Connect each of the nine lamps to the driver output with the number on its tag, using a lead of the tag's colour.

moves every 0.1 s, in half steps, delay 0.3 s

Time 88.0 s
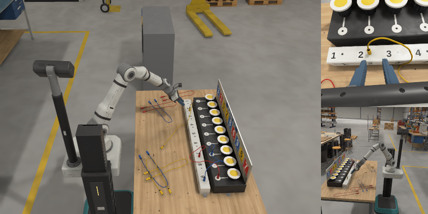C538 R553833690562578507511500401032e457734639

R461490434493478536500
R456494420489474544500
R451500407484470551500
R446508398479468554500
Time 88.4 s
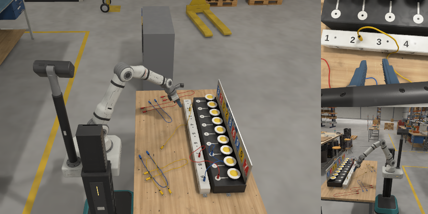C538 R545829678541591510525500403032e454728628

R446516390474466555500
R448524386472464555500
R450532387468464553500
R452540385464466551500
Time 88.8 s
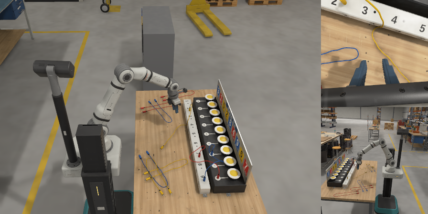C538 R535830657504600502546500411032e457727622

R454550389458466547500
R456558390456464544500
R460566402457466539500
R468572419460470533500
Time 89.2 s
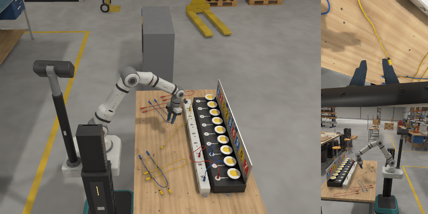C538 R525838634472593476566501425032e467733621

R476570440468478524500
R485562461478486514500
R490542480489492506500
hold
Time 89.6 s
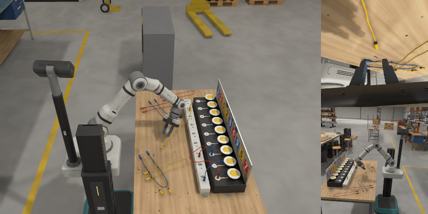C538 R518852617460574447580501440032e478744625

R499504498
hold
hold
R498510494
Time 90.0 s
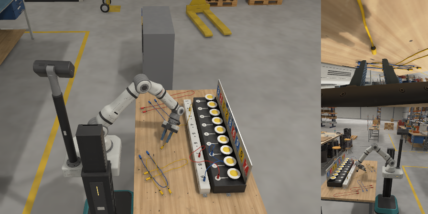C538 R516858615460571442582500443032e480747627

R490530487
R485540481500498500500
R485540481
R489532486
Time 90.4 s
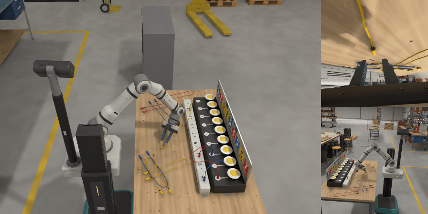C538 R515860614460571442582500443032e481748626

R491526489
R495516494
hold
R499502498500500500468
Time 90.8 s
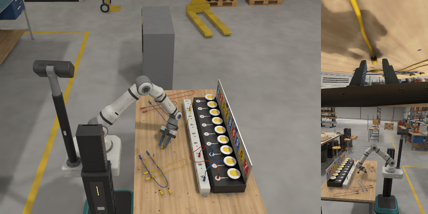C538 R513867610460571441583500444032e484750626

hold
hold
hold
hold
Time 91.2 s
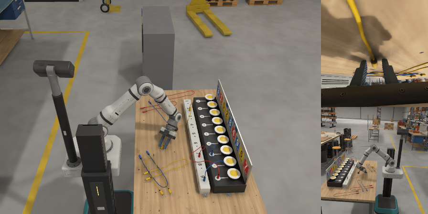C538 R513868610460571442583500444021e484751626

hold
hold
hold
R507472502502500499500
R513440507505504496500
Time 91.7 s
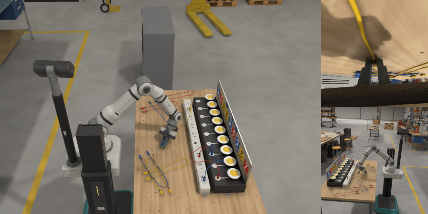C538 R513868610460571442583500444012e484751626

R528414516515514486500
R544410527527526476500
R563414535537534469500
R574422544537538463500
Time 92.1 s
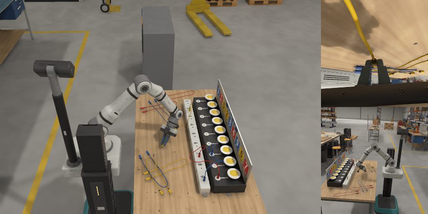C538 R516858612461575446581499441012e479744623

R584432549537540459500
R586442552534540456500
R589452553532540453500
R590460551528540448500
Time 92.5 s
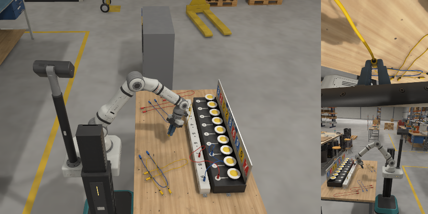C538 R528843619470592473565499424012e472736616

R594468553524540446500
R594476553521542446500
R597484554517542444500
R596490549512540443500
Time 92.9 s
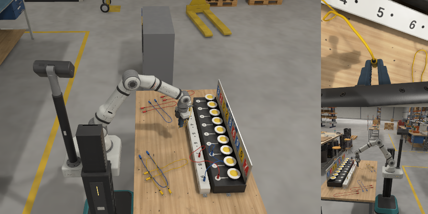C538 R549832631504600501537499407012e465731613

R587498544506534450500
R576506540504530456500
R561512534502524463500
R552514528500520467500
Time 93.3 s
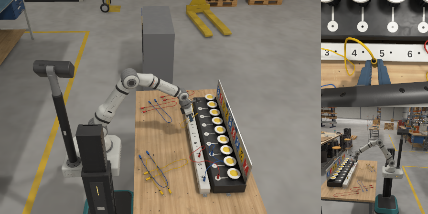C538 R568830641541591503509499400012e465731616

R544518524499518473500
R540522519499516476500
R538526516498514478500
R535528513498512481500
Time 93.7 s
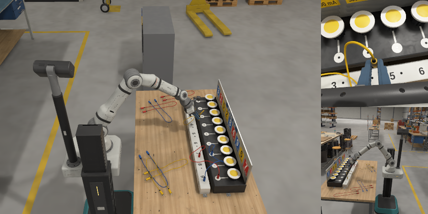C538 R579832646559580496494500400012e468734620

R532538508499508488500
R528542504
R517530499
R507510499
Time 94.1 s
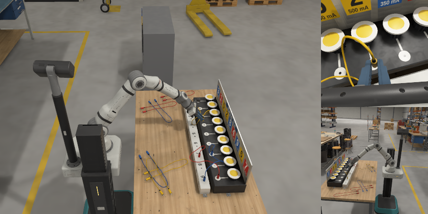C538 R586837649569572489485500401012e474740626

hold
hold
hold
R498506501
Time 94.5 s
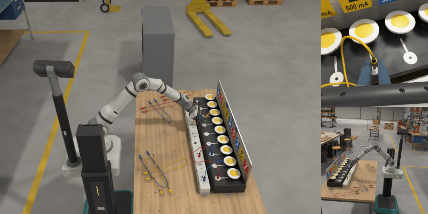C538 R589842650570571489484500401012e478745628

R498512504
R498516504
R500514503
R500514500
R500516500
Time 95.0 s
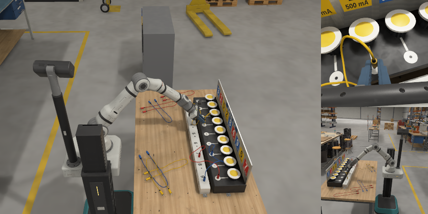C538 R589844650570571489484500401012e479746628

R500520500
R500526500
R500534500
R500540500
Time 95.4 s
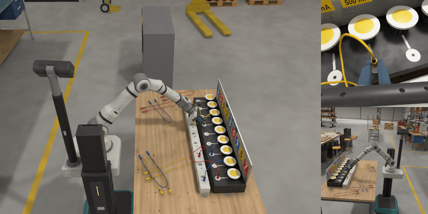C538 R589846650570570489484500401012e480747629

R500538500
hold
R500518500501500507500
R500506500
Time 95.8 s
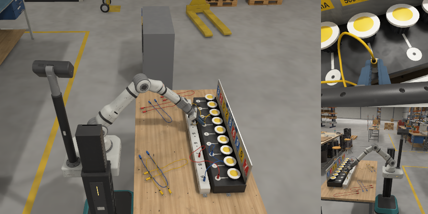C538 R589848650571569488484500401012e481748629

R500500500
R500496500
hold
R498494501
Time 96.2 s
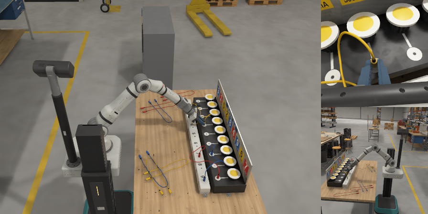C538 R589848650570570488483500401012e480748629

hold
hold
R500498500
hold
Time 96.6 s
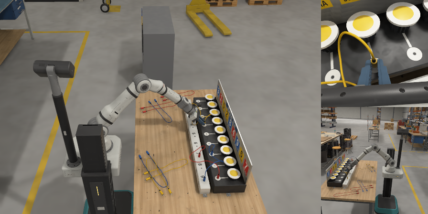C538 R589848650569571488484500401012e480748629

hold
hold
R500500500500500500500
hold
hold
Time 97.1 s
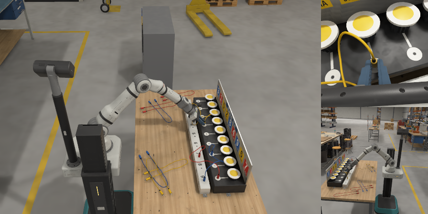C538 R589848650569571488484500401012e480748629

hold
R500500500500500500510
R500500500500500500506
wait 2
R497498500500500500514
R490490500
R481478502
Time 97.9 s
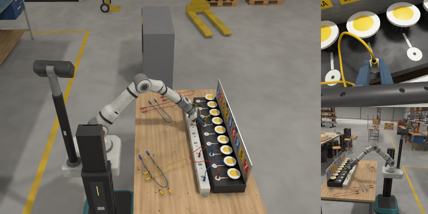C538 R589848650569571488484500401018e480748629

R471462505
R462452504
R455438494500498503500
R448434479501496507500
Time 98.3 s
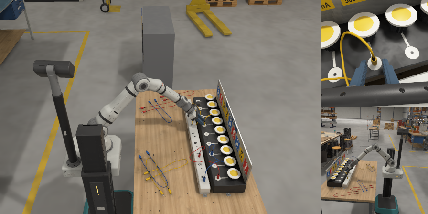C538 R587845650569571489484500401032e479746629

R446444463502494516500
R447462455503492523500
R449474451504490525500
R448482446502490526500
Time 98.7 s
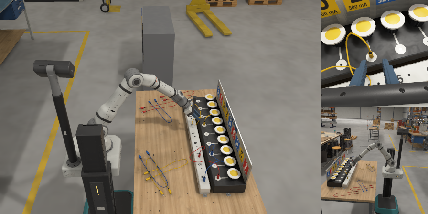C538 R577833648567573490486500401032e469736625

R443486436502488529500
R437490428500486533500
R427494415501484537500
R418498404500482543500
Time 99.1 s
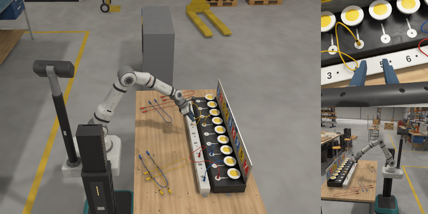C538 R565827635552586497494500400032e458727615

R416504398499482544500
R416508395497482545500
R417514392494482545500
R417518392494482545500
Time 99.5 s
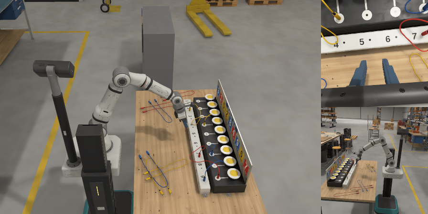C538 R549826616526596502506500400032e453723605

R418522391491482545500
R420526390489482544500
R420530390487480545500
R421536392487480545500
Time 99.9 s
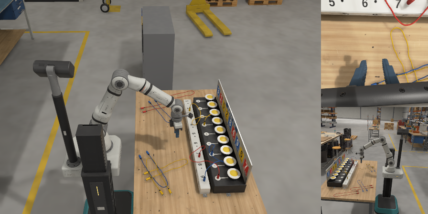C538 R532829595496600500519501402032e453723598

R424540392486482544500
R422544393483482543500
R425552396480480543500
R430558403479480542500
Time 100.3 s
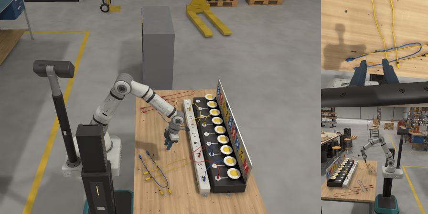C538 R518835575470595492530501405032e458726593

R440562415481482537500
R452562431482484532500
R465560454487488523500
R479550473491492512500
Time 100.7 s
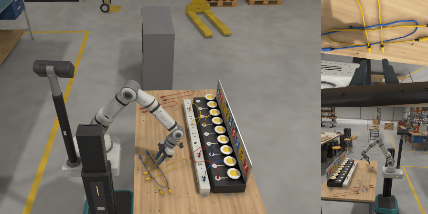C538 R502848553445579474543501410032e470734585

R490528487
R496510495
R500502500498500501500
R500500500
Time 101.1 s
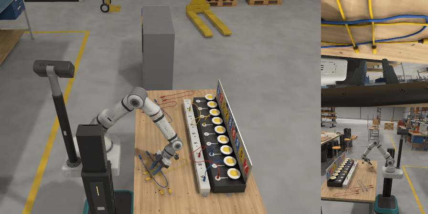C538 R496857546438571466549500413032e477741582

hold
R497504500
R489520496502502499500
R483534491502504499500
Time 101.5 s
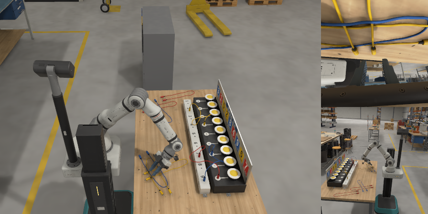C538 R496858546438570465549500413032e477742582

R479538489
R480534490499504498500
R485528494
R488520494
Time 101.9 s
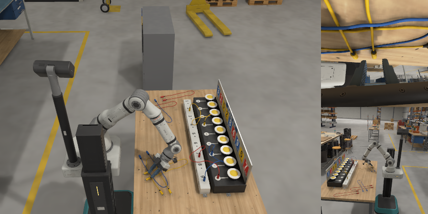C538 R493863545438571467547500412032e479744579

R495510496
hold
R500500500502500499468
hold
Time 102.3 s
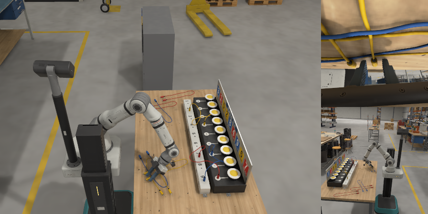C538 R491868543438571468546499411032e480746578

hold
hold
hold
hold
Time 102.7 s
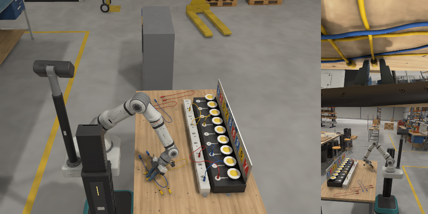C538 R491868543438572468546500411013e480746577

hold
hold
R501468502
R502434503502502496500
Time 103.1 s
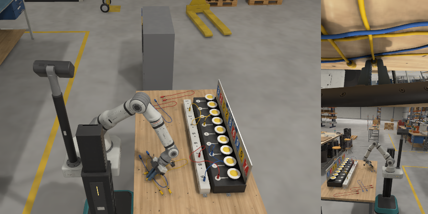C538 R491868543438572468546500411012e480746577

R502404506508510484500
R502392506512518473500
R506382508515524463500
R510380513515526458500
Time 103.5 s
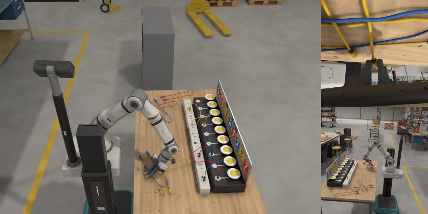C538 R491859544439573469545500411012e476741579

R512378516515528453500
R515376516513530452500
R515374516511530449500
R516374518508530448500
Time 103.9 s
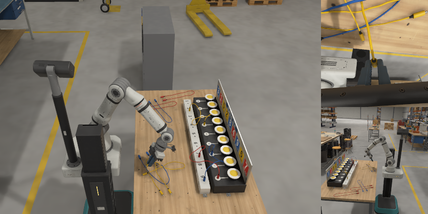C538 R493832546462592489526499404012e447722584

R516374518504530446500
R519372518501532446500
R518372517500530447500
R518370517496528450500
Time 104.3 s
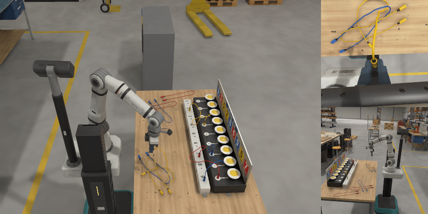C538 R496808549492600499507499400012e428715591

R519368515493528452500
R517368515493526455500
R515368513491524459500
R513366510488522461500
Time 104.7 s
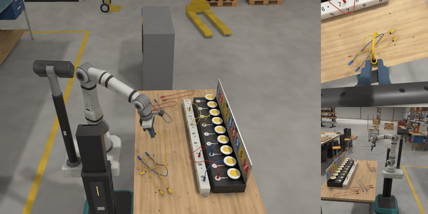C538 R500781552529596495485499401012e406714603

R513366510489520466500
R512366509490518470500
R511366507490516475500
R509368505491512479500
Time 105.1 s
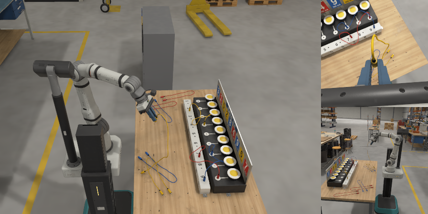C538 R503750555555581480467499406012e390716612

R505372504495508486500
R504380502
R504396499
R503418500
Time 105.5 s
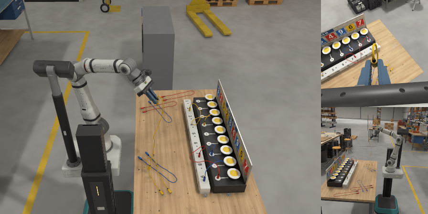C538 R505722557564571471458500409012e388716610

R500452500
R500482500
hold
hold
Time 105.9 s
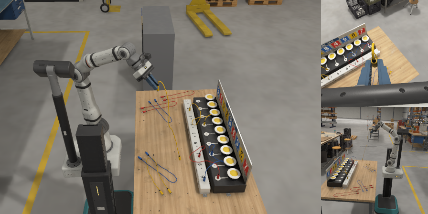C538 R505706557564571470458500409012e395715607

hold
hold
hold
hold
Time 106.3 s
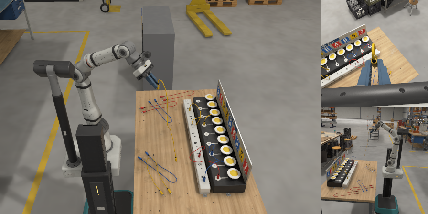C538 R505705557564571470458500409012e396715607

hold
hold
hold
hold
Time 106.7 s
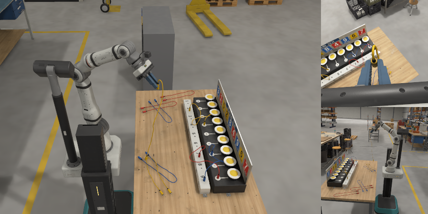C538 R505705557564571470458500409012e396715607

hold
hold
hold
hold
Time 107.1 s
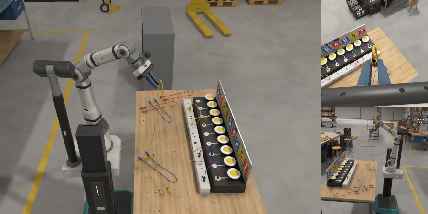C538 R505705557564571470458500409012e396715607

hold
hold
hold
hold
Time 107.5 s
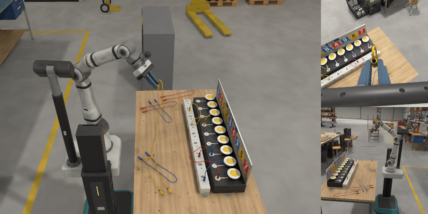C538 R505705557564571470458500409012e396715607

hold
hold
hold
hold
